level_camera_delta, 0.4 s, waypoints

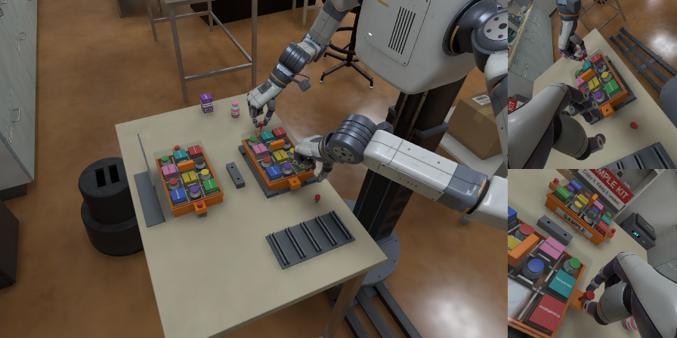R 25 684 853, -3 100 -1, -92 -3 -40, 4, tips 15 33 124, 16 57 125, 6 45 63, -10 43 56, -22 42 51. L 152 609 572, 0 100 0, 43 0 -90, 26, tips 15 -26 124, 24 -67 125, 6 -67 125, -10 -40 66, -22 -39 60. Base. Camera 761, 0 72 69, 100 0 0

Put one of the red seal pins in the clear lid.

R499502500502500497497t501513496i502488496m500500500r500500500l500500500 L500500500500500500501t500501500i500500500m500500500l500500500 B500500500
